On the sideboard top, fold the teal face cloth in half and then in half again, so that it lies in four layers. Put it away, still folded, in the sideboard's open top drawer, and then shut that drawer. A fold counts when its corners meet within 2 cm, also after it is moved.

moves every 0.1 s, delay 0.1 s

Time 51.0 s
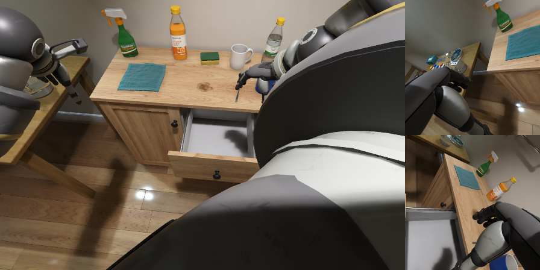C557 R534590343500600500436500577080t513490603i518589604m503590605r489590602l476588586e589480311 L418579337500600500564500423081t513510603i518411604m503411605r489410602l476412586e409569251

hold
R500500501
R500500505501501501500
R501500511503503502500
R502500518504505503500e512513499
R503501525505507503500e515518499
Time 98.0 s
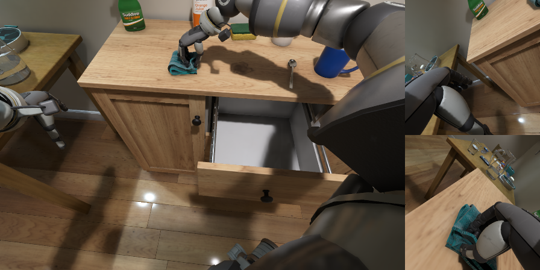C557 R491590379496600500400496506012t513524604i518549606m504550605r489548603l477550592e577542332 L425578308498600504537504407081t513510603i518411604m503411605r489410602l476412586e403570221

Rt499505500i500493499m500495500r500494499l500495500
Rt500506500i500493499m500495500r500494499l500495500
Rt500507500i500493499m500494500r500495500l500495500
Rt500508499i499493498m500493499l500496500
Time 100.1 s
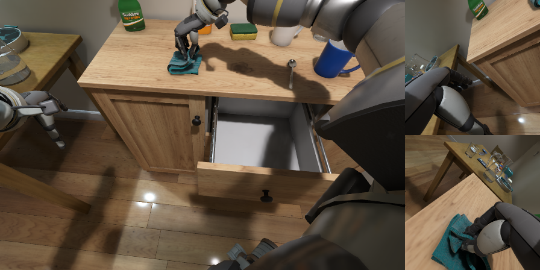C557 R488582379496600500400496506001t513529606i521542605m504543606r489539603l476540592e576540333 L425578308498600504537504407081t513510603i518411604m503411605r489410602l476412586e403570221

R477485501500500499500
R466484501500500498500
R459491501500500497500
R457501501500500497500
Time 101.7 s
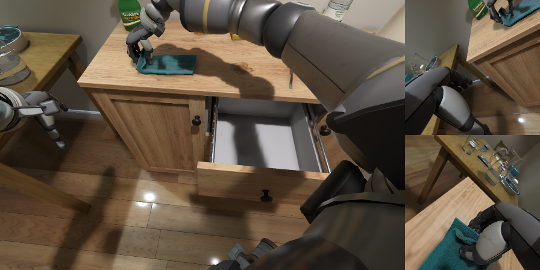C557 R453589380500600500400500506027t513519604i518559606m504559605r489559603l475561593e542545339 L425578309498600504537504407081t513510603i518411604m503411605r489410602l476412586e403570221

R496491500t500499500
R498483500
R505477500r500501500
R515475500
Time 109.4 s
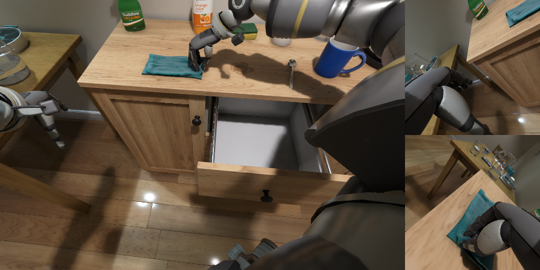C557 R499589373496600500400496506004t512531605i518548606m503549606r488547603l475550593e586539329 L425578308498600504537504407081t513510603i518411604m503411605r489410602l476412586e403570221

R503498500t500487500i500512499m500511500r501510499l501508499
R503498500i500505499r501506499l501505499
R502492500t500499500i500501499m500503500
R501485500l501502500
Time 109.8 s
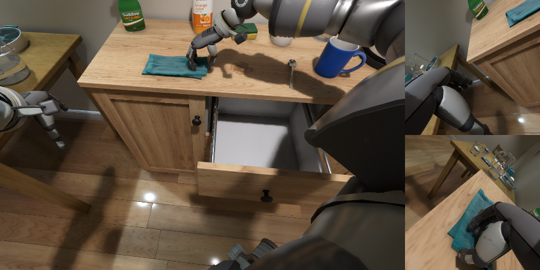C557 R500588373496600500400496506034t512516604i518563605m503562605r489561602l476563592e587538328 L425578308498600504537504407081t513510603i518411604m503411605r489410602l476412586e403570221

R496478501
R489476502500500499500
R474485505
R460497507500500499500e465507517
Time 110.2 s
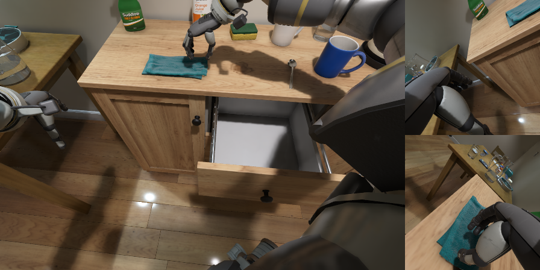C557 R497579374496600501400496506033t513516604i518563605m503562605r489562602l477564592e586537329 L425578308498600504537504407081t513510603i518411604m503411605r489410602l476412586e403570221

R453503508e458508518
R452503508500500499500e456507516
R453504508500500498500
R453505508
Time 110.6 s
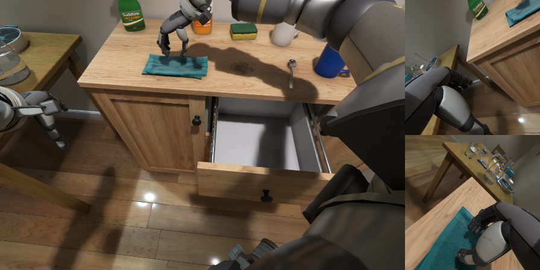C557 R477580377498600500400498506033t513516604i518563605m503562605r489562602l477564592e569540336 L425578308498600504537504407081t513510603i518411604m503411605r489410602l476412586e403570221

R457504507500500499500
R464503506
R475502504
R485502502
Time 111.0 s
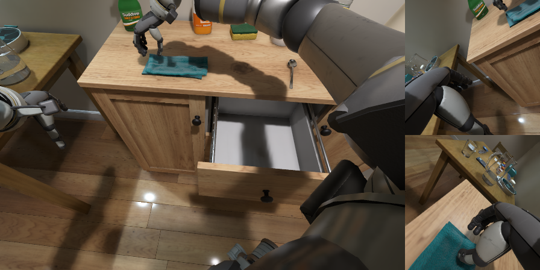C557 R460581380500600499400500506033t513516604i518563605m503562605r489562602l477564592e550542339 L425578308498600504537504407081t513510603i518411604m503411605r489410602l476412586e403570221

R493501502
hold
R500500500
hold
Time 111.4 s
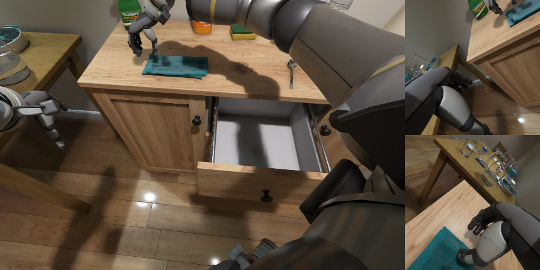C557 R457582381500600500400500506033t513516604i518563605m503562605r489562602l477564592e545543339 L425578308498600504537504407081t513510603i518411604m503411605r489410602l476412586e403570221

hold
R500500500
R501502498500500499500
R502506494500500498500
R503512490500500498500
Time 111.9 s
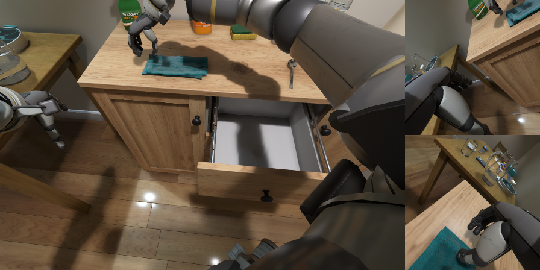C557 R457582380500600500400500506033t513516604i518563605m503562605r489562602l477564592e546543339 L425578308498600504537504407081t513510603i518411604m503411605r489410602l476412586e403570221

R503518488500500497500
R503519490
R502514495
R501509498
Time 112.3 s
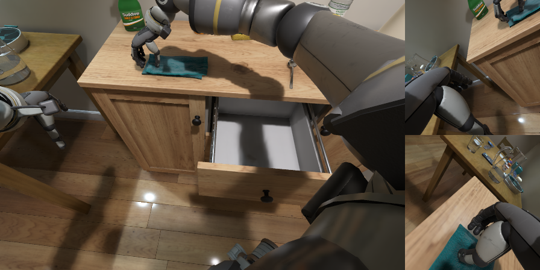C557 R459589376504600500400504506033t513516604i518563605m503562605r489562602l477564592e548545339 L426578308498600504537504407081t513510603i518411604m503411605r489410602l476412586e403570221

hold
hold
Rt500501500i500499500m500499500r500498500l500499500
Rt500505500i500496500m500495500r500495500l500496500
hold
